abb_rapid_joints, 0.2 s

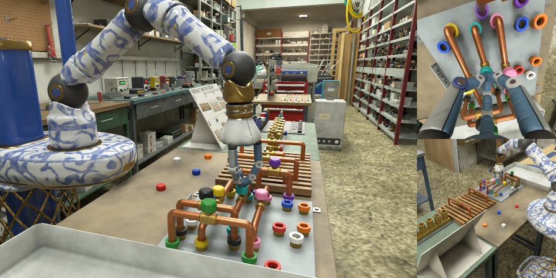R joints -4 47 -23 79 20 55 22, 614 -92 79, 5 0 -100, 71 -70 4, 0, tips 0 -3 145, 5 5 146, -5 5 145. Torso joints 591. Base. Camera 738 -719 338, -30 92 -24, 95 31 -1
MoveAbsJ [-4.4,46.7,-22.6,79.3,20.3,55.0,22.0], vmax, fine, tool0;
g_MoveTo 0.0;
Set_thumb [0.0,-3.2,145.3];
Set_index [5.2,4.9,145.8];
Set_middle [-5.4,4.8,145.4];
Set_torso [591.3];
Set_base [0.0,0.0,0.0];

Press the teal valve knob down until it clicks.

MoveAbsJ [-4.4,47.4,-22.5,79.0,20.3,55.0,22.1], vmax, fine, tool0;
g_MoveTo 42.8;
Set_thumb [0.0,23.2,125.4];
Set_index [-27.0,-15.3,113.9];
Set_middle [26.6,-15.3,114.5];
Set_torso [590.0];
Set_base [0.1,0.0,0.0];
